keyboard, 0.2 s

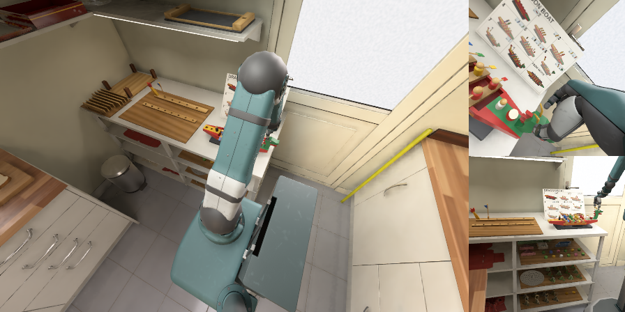R 191 681 614, 4 100 -3, 39 1 92, 23, tips 15 20 124, 15 74 126, 6 43 74. Base. Head -65 55. Camera 1671, 0 82 57, 100 0 0

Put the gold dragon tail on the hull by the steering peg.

> a17 r18 w19 i1 q1 j1
